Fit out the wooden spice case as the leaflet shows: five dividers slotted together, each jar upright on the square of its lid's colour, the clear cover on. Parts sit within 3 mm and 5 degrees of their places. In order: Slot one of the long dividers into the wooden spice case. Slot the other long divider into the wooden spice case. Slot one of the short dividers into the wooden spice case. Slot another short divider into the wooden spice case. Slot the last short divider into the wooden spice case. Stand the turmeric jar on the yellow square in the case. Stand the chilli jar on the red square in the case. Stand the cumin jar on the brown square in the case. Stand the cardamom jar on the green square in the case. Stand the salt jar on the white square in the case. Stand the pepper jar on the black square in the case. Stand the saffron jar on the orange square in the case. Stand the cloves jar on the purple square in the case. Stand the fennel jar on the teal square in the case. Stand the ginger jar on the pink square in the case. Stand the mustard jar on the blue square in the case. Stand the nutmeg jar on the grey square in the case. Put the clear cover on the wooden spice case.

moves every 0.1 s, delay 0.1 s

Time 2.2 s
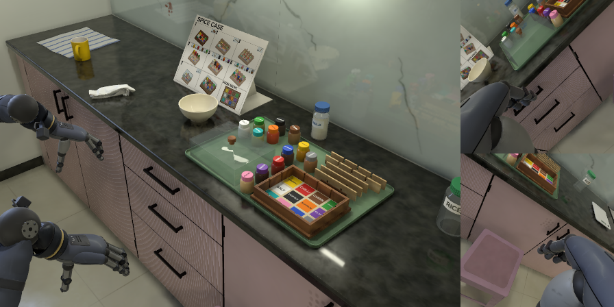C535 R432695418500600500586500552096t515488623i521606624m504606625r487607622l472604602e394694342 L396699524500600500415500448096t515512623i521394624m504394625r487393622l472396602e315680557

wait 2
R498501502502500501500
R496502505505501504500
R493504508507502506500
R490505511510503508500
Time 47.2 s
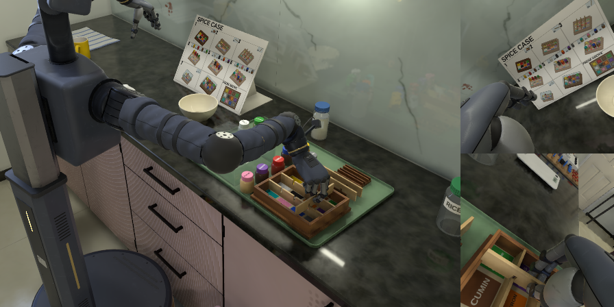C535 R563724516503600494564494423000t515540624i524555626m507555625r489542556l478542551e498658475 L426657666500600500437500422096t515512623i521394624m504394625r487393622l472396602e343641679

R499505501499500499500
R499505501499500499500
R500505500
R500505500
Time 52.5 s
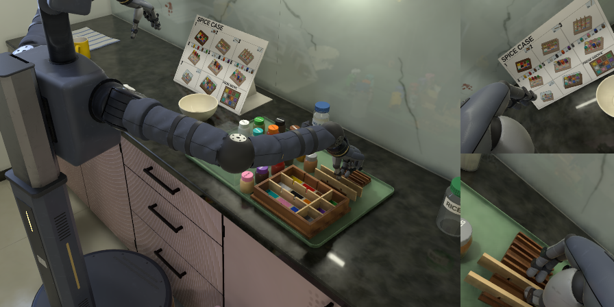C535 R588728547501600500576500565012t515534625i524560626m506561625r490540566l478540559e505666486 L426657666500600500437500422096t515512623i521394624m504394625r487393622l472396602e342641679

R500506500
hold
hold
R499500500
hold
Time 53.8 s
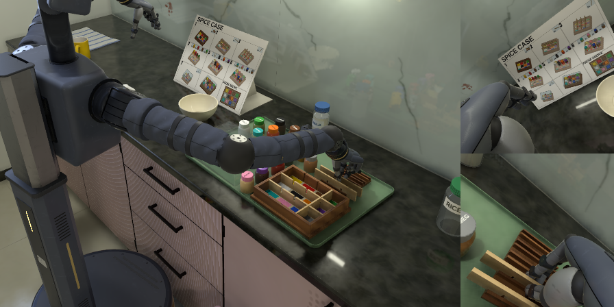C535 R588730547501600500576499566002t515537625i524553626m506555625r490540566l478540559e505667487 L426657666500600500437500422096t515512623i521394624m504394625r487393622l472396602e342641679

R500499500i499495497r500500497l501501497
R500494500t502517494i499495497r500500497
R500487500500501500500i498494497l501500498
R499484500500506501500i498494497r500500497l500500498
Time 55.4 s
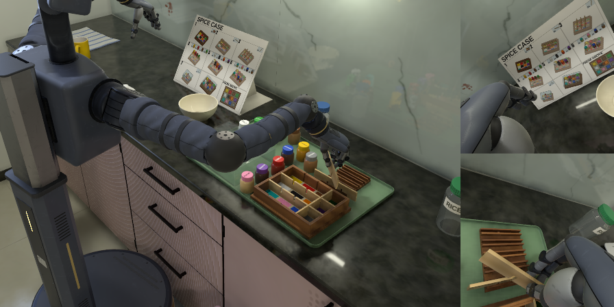C535 R576711539498600501600502501000t515540625i524554626m506555625r490542556l478542551e499658477 L426657666500600500437500422096t515512623i521394624m504394625r487393622l472396602e343641679

R484497490500517501500
R483498489500517501500
R483499489500517501500
R483501489500517501500e498502497
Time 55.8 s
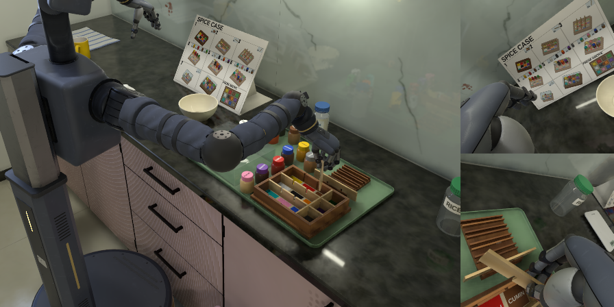C535 R568710534497600502596504474000t515540625i524554626m506555625r490543556l478542551e497656475 L426657666500600500437500422096t515512623i521394624m504394625r487393622l472396602e343641679

R483503490500517502500 Le498497499
R484504490500518502500
R484506490500518502500
R485509491500517501500
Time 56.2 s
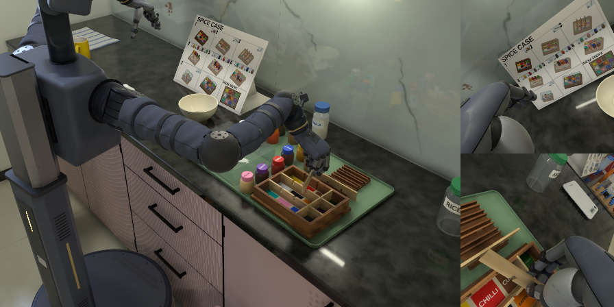C535 R561711530496600504586505449000t515540625i524554626m506555625r490543556l478542551e496656473 L426657666500600500437500422096t515512623i521394624m504394625r487393622l472396602e342640678

R487510491499517501500
R490512493499515502500
R493512496500512501500
R497511499500509501500
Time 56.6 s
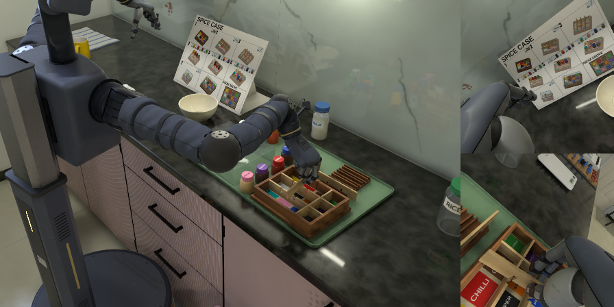C535 R555715526495600504570506429000t515540625i524554626m506555625r490543556l478542551e496656474 L426657666500600500437500422096t515512623i521394624m504394625r487393622l472396602e342640678

R499508500500505501500
R500504500
hold
R499500500500500500500
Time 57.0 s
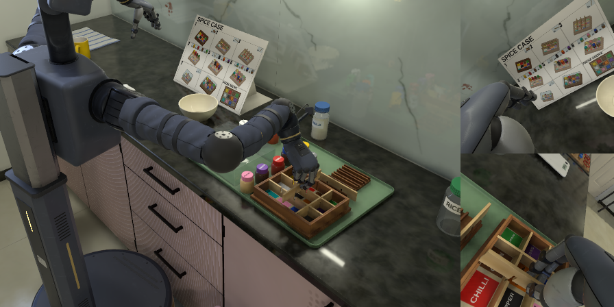C535 R554719526495600505563507423000t515540625i524554626m506555625r490543556l478542551e498657475 L426657666500600500437500422096t515512623i521394624m504394625r487393622l472396602e342640678

hold
R500500500
R501502500497500502500
R501504501494501504500
R500505502495501504500
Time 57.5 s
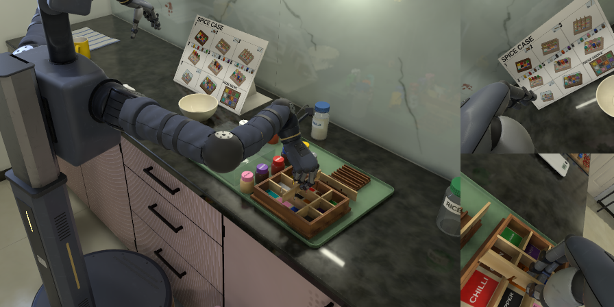C535 R554719525494600503563506423000t515540625i524554626m506555625r490543556l478542551e498658476 L426657666500600500437500422096t515512623i521394624m504394625r487393622l472396602e342640678

R500504501
R500502500
R499501499
R500501499
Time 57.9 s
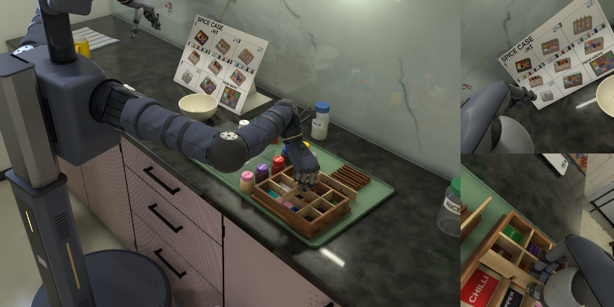C535 R554721526490600499562505422000t515540625i524554626m506555625r490543556l478542551e500660478 L426657666500600500437500422096t515512623i521394624m504394625r487393622l472396602e342640678

R501501499
R502501498
R501501498500500499500
R500500500499500498500
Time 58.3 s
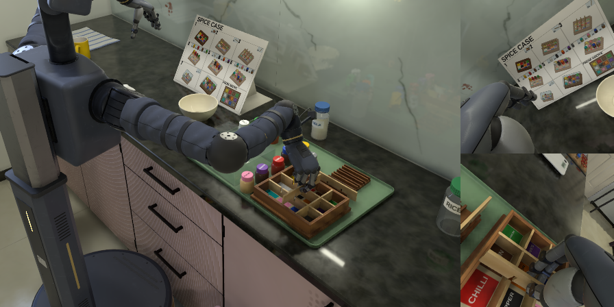C535 R555721525490600499562505422000t515539625i524554626m506555625r490543556l478542551e500660478 L426657666500600500437500422096t515512623i521394624m504394625r487393622l472396602e342640678

R500501502497500498500
R498502502496500497500
R497502501496500497500
R497502501497500497500i497491496m500494497
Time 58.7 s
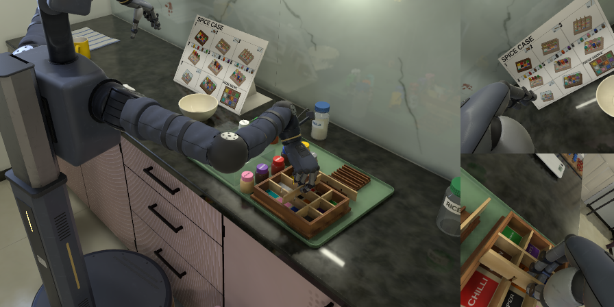C535 R555722525494600495562500422000t515540625i524554626m506555625r490543556l478542551e501661479 L426657666500600500437500422096t515512623i521394624m504394625r487393622l472396602e342640678

R498503502497500497500
hold
R500500501
hold
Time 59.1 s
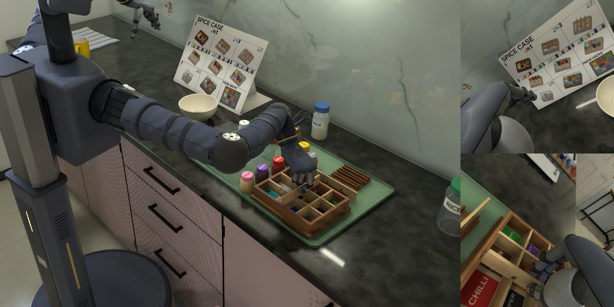C535 R554723526497600491562495422000t515540625i523554626m506555625r490543556l478542551e501662480 L426657666500600500437500422096t515512623i521394624m504394625r487393622l472396602e342640678

hold
R500500500
R500502500
R500504500499500500500
R500505500
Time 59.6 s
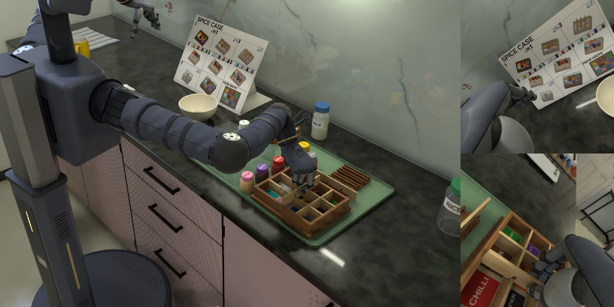C535 R554723526497600491562495422000t514540625i523554626m506555625r490543556l478542551e501662480 L426657666500600500437500422096t515512623i521394624m504394625r487393622l472396602e342640678

R500505500
R500505501
R500505501
R500505500499500500500
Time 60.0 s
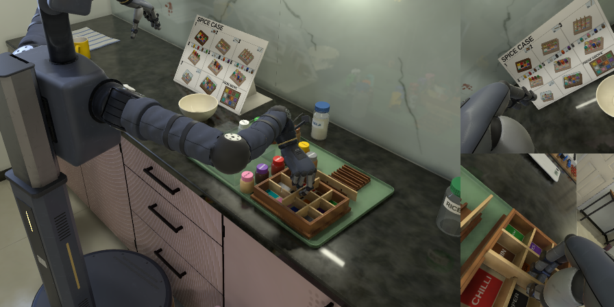C535 R554726526497599490562494422000t514540625i523554626m506555625r490543556l478542551e502663481 L426657666500600500437500422096t515512623i521394624m504394625r487393622l472396602e342640678

R500505500
R500505500
R500505500
R499505500
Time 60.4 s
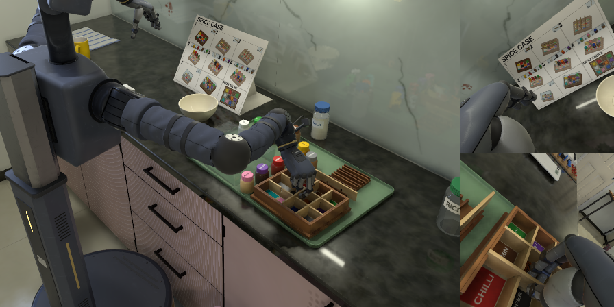C535 R554728526497599489562493422000t514540625i523554625m506555625r490543556l478542551e502663482 L426657666500600500437500422096t515512623i521394624m504394625r487393622l472396602e342640678

R500504500
R500502500
hold
hold
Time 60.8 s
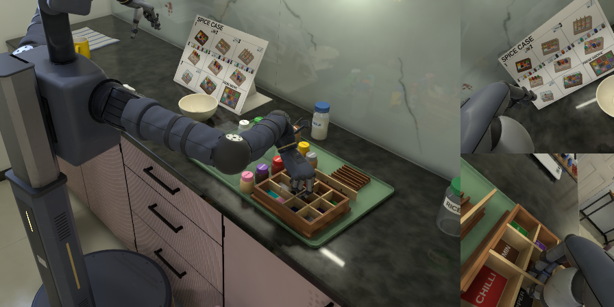C535 R554729526498599489562493422000t514540625i523554625m506555625r490543556l478542551e503664482 L426657666500600500437500422096t515512623i521394624m504394625r487393622l472396602e342640678

Rt502512496i499493498m500495498
Rt501504499i500498499m500498499
Rt500499500i500501500m500501500
Rt500498500i499502500m500502500
Rt500497500i500503500m500503500
R500498500t500496500i500504500m500504500
R500492500t500496500r500500503l501498503
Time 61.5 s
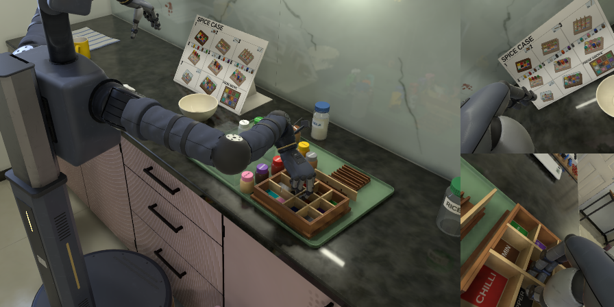C535 R554729526497599489562493422005t514537625i523557626m506558625r490543556l478542551e503664482 L426657666500600500437500422096t515512623i521394624m504394625r487393622l472396602e342640678

R500487500m500501500r500499504l500499503
R501486500500496500500t501499500r500498507l500499504
R503487501501492501500r500499504l500499502
R506490504501487501500r500500504l500500502
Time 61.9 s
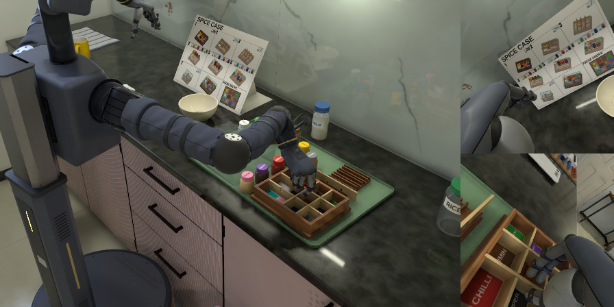C535 R554725526498599489564493424012t514533625i524560626m506560625r490541560l478541554e502662481 L426657666500600500437500422096t515512623i521394624m504394625r487393622l472396602e342640678

R508493505501484500500r500500502l501498503
R510495506501483500500r500500502
R511497506501482501500r500500502l501499503
R511498506501482501500r500500502
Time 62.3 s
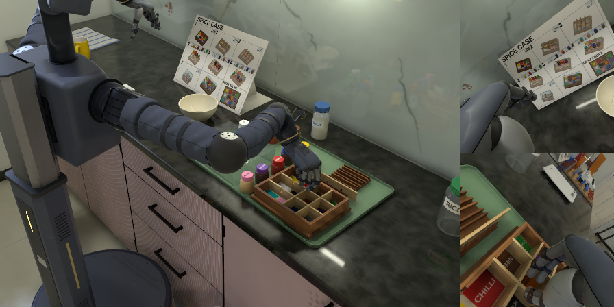C535 R558721528499600490580495440012t515533625i524560626m506560625r490541564l479539558e500660478 L426657666500600500437500422096t515512623i521394624m504394625r487393622l472396602e342640678

R511498506502482500500
R511498506502482500500
R511498506501482500500
R512498507501483500500
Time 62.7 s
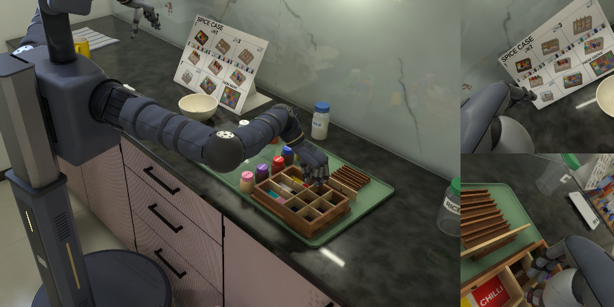C535 R563721531500600492593497464012t515533625i524560626m506560625r490541566l479539560e498658475 L426657666500600500437500422096t515512623i521394624m504394625r487393622l472396602e342640678

R512499507502483501500
R512499506502482501500
R511499506501482500500
R511500506501482500500
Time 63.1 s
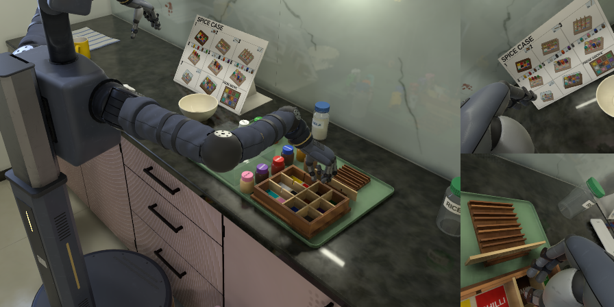C535 R568720534500600494600499491012t515533625i524560626m506560625r490541566l479539560e497656474 L426657666500600500437500422096t515512623i521394624m504394625r487393622l472396602e342640678

R511501507502482500500
R511501507502483501500
R511501506501483501500
R512501506501482500500
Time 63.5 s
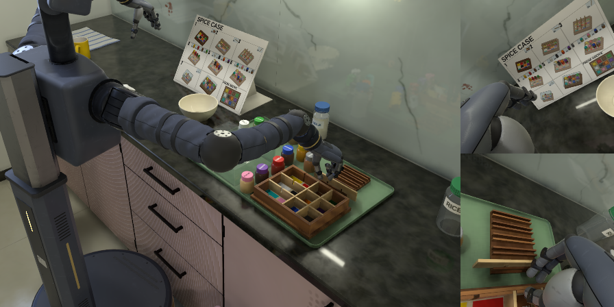C535 R573721537501600496598500518012t515533625i524560626m506560625r490541566l479539560e497656474 L426657666500600500437500422096t515512623i521394624m504394625r487393622l472396602e342640678

R512502506502482500500
R511503506502482500500
R511503506501482500500
R510504506501484500500
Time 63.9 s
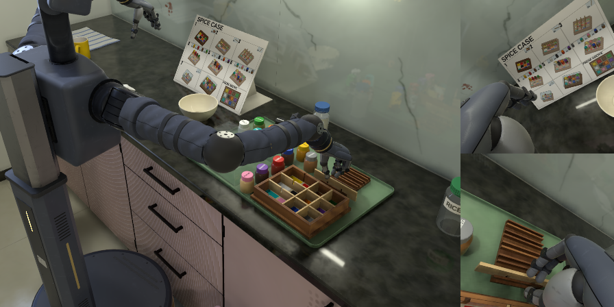C535 R579722540501600498589500545012t515533625i524560626m506560625r490541566l479539560e499658476 L426657666500600500437500422096t515512623i521394624m504394625r487393622l472396602e342640678

R508504505501486500500
R505504502501489500500
R502504501500493500500
R500503500500497500500
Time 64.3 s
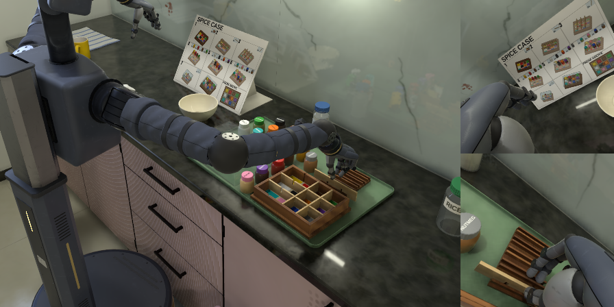C535 R582723542501600500578500563012t515533625i524560626m506560625r490541566l479539560e501661479 L426657666500600500437500422096t515512623i521394624m504394625r487393622l472396602e342640678

hold
hold
hold
R500504499500499500500
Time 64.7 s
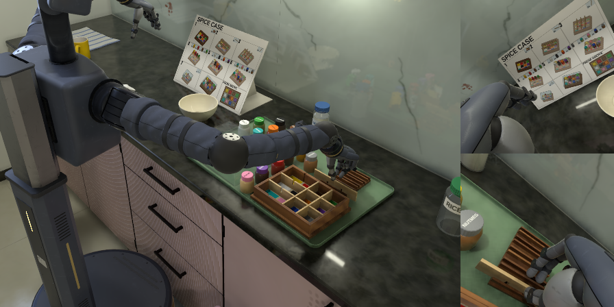C535 R582724542500600500576500565012t515533625i524560626m506560625r490541566l479539560e501662480 L426657666500600500437500422096t515512623i521394624m504394625r487393622l472396602e342640678

R500508498500498500500
R499511498500498500500
R499511499
R500509500
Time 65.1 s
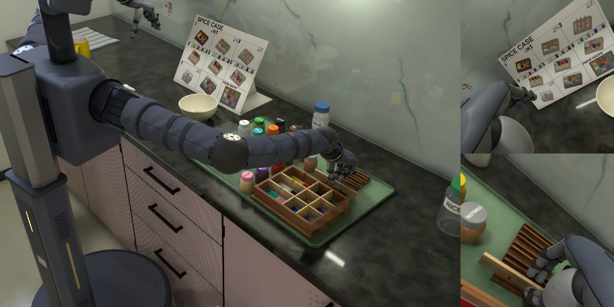C535 R582728541500600500574500567012t515533625i524560626m506560625r490541566l479539560e501662480 L426657666500600500437500422096t515512623i521394624m504394625r487393622l472396602e342640678

R500506500
R500503500
hold
hold
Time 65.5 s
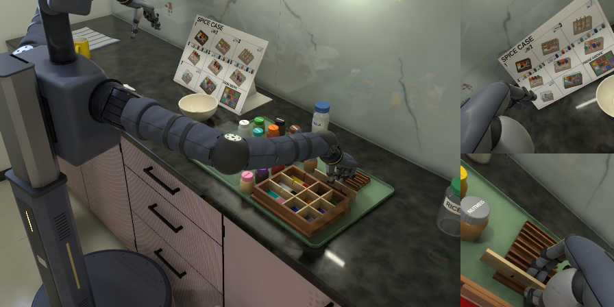C535 R582730541500600500574500567012t515533625i524560626m506560625r490541566l479539560e502663481 L426657666500600500437500422096t515512623i521394624m504394625r487393622l472396602e342640678

Rt500505500i500494500m500496500
Rt500506500m500495500
Rt500506500i500493500m500495500
Rt500506500i500494499m500495500
Rt500503499i500496499m500499500
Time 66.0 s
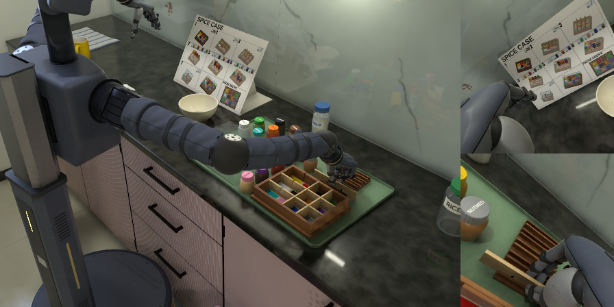C535 R582730542500600500574500567003t515537625i524555627m506556626r490541566l479539560e502663481 L426657666500600500437500422096t515512623i521394624m504394625r487393622l472396602e342640678

Rt501509497i499495498m500498498r500500499l500500499
Rt501515494i498493497m500496497r500500497l500500498
Rt502518493i497491496m499494496l501500497
R499499500t501516494m499493497r500500497
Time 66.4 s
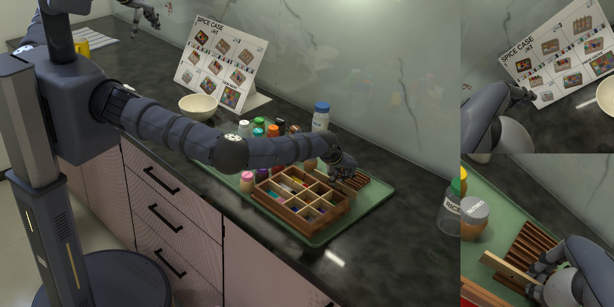C535 R582730542500600500574500567001t515539625i525554626m507555625r490541565l479539559e502663481 L426657666500600500437500422096t515512623i521394624m504394625r487393622l472396602e342640678

R499493500r500500497l501501497
R500487500500501500500
R500485500500506501500r500500497l500500498
R498485500500512501500t502515495l500500498
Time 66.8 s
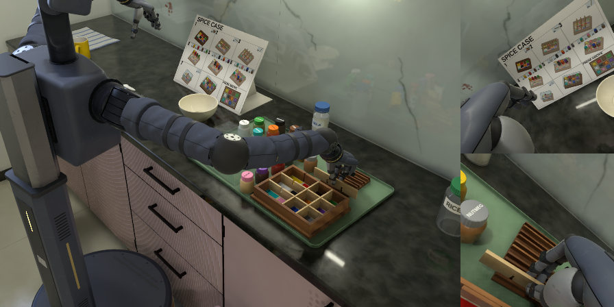C535 R582728542500600500575500566000t515540624i524554626m506555625r490541561l480540555e501662480 L426657666500600500437500422096t515512623i521394624m504394625r487393622l472396602e342640678

R495485499500515501500r499500497l500500498
R492484499500517501500
R490485499500518501500r500501498l500501499
R488487498500518501500
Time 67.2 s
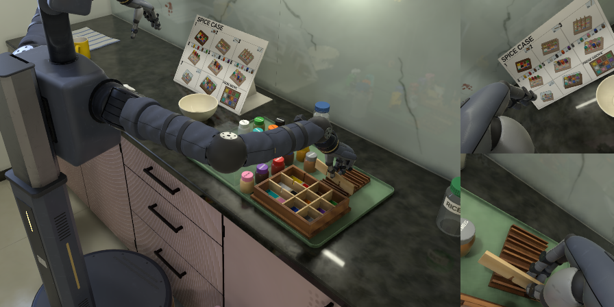C535 R580721541499600500587501549000t515539625i524554626m506555625r490541558l479540553e500659478 L426657666500600500437500422096t515512623i521394624m504394625r487393622l472396602e342640678

R486489498500518501500
R486490498500518501500r499501499l500501499
R485492498500517501500
R484493497500517501500
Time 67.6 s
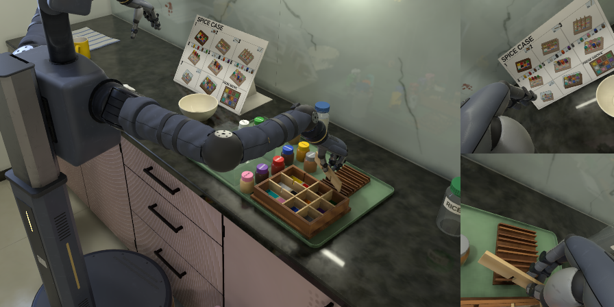C535 R574716540498600501597502523000t515539625i524554626m506555625r490542557l479541552e497657475 L426657666500600500437500422096t515512623i521394624m504394625r487393622l472396602e342640678

R483494497500518501500r500501499
R483495498500518501500
R483497498500518502500
R483498497500518502500
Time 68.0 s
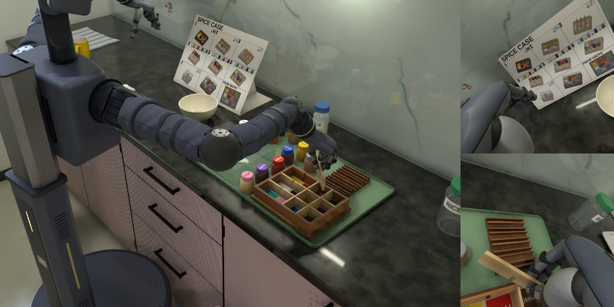C535 R567713539497600502600503495000t515539625i524554626m506555625r490543556l478541551e496655474 L426657666500600500437500422096t515512623i521394624m504394625r487393622l472396602e342640678

R483499497500517501500
R483499497499517501500
R482500497499518502500
R482501498500518502500
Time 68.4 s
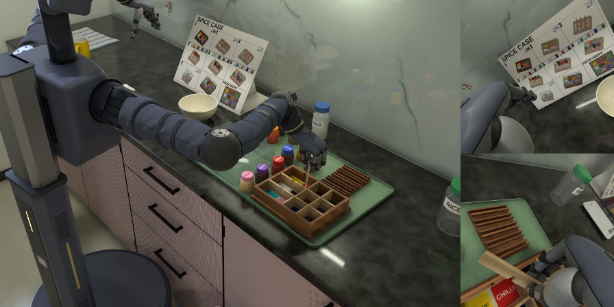C535 R559712538497600502595504468000t515539625i524554626m506555625r490543556l478541551e497655474 L426657666500600500437500422096t515512623i521394624m504394625r487393622l472396602e342640678

R483502498500517501500
R483503497500517501500
R483505497500518502500
R484507498500518502500
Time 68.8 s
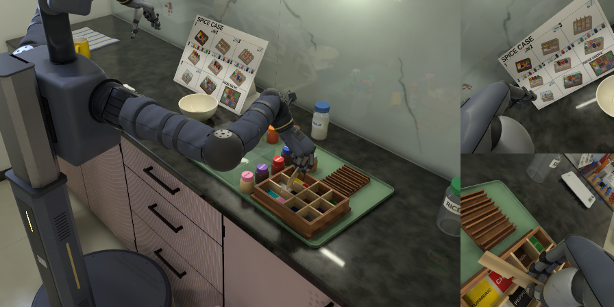C535 R552713536496600504583505444000t515539625i524554626m506555625r490543556l478541551e498657476 L426657666500600500437500422096t515512623i521394624m504394625r487393622l472396602e342640678

R488509498500515501500
R491510498499513501500
R495509499499509501500
R499507500500505501500
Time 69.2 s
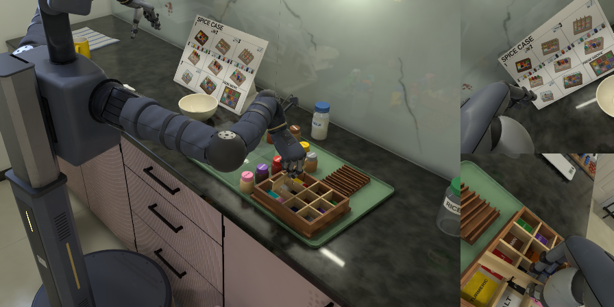C535 R546717536496600505567506426000t515539625i524554626m506555625r490543556l478541551e500659478 L426657666500600500437500422096t515512623i521394624m504394625r487393622l472396602e342640678

hold
Rt503515494m500493496
R499500500
hold
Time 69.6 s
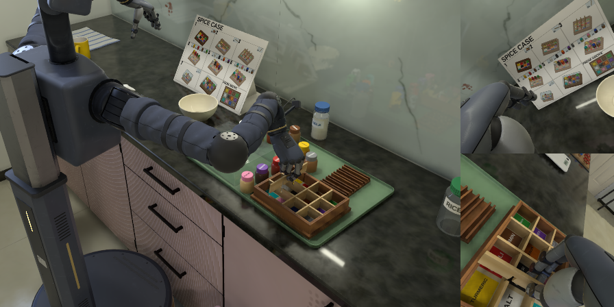C535 R546719535495600505563507423000t515539625i524554626m506555625r490543556l478541551e501660479 L426657666500600500437500422096t515512623i521394624m504394625r487393622l472396602e342640678

hold
R500502500500501500500
R500505500499502501500
R499505500
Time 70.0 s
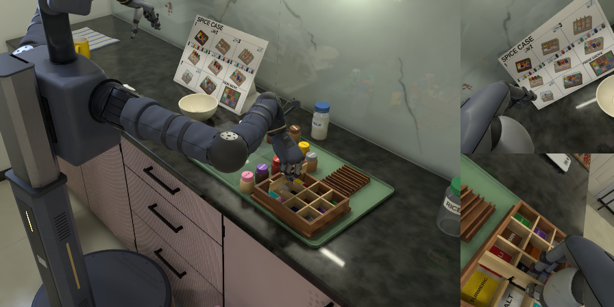C535 R545719536495600505563507422000t515539624i524554626m507555625r490543556l478541551e501660479 L426657666500600500437500422096t515512623i521394624m504394625r487393622l472396602e342640678

R500504500
R500502499
R500502499
hold
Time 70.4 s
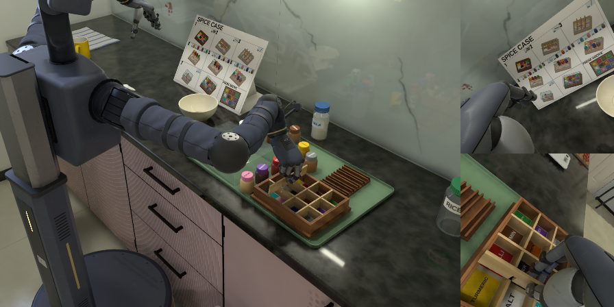C535 R545721535494600504562507422000t515539624i524554626m507555625r490543556l478541551e501661480 L426657666500600500437500422096t515512623i521394624m504394625r487393622l472396602e342640678

R501501499
R502502498
hold
R500501500499500498500
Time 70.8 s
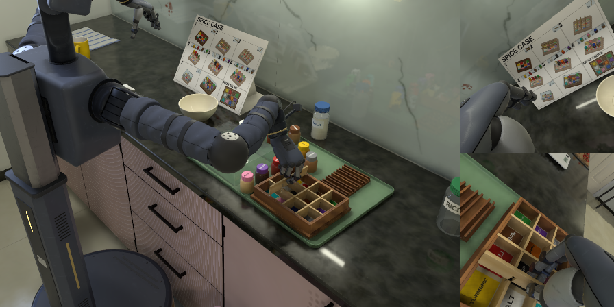C535 R546721535494600504562507422000t515539624i524554626m507555625r490543556l478541551e501661480 L426657666500600500437500422096t515512623i521394624m504394625r487393622l472396602e342640678

R499500502497500497500
R498501502496500497500
R497502501497500497500
R497503501497500497500
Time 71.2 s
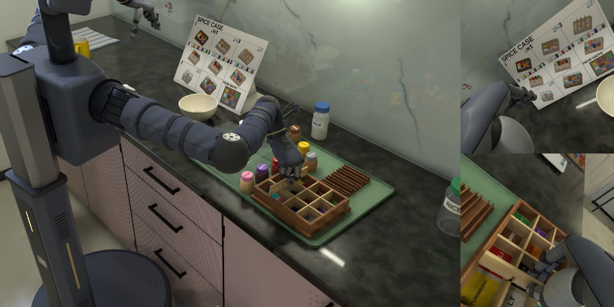C535 R546722535498600501562502421000t515539624i524554626m507555625r490543556l478541551e502662481 L426657666500600500437500422096t515512623i521394624m504394625r487393622l472396602e342640678

R499502503497500497500
hold
hold
hold
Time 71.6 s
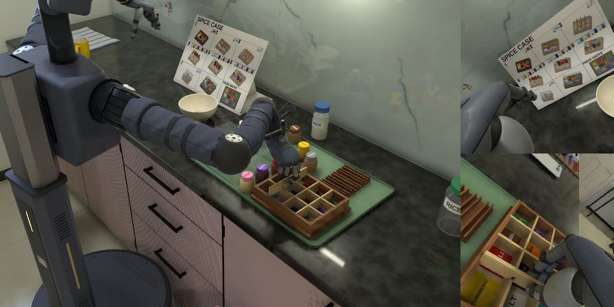C535 R545723536501600497562497421000t515539624i524554626m507555625r490543556l478541551e503664482 L426657666500600500437500422096t515512623i521394624m504394625r487393622l472396602e342640678

R499500500
R499502500
R500504500499500499500
R500505500
R500505500
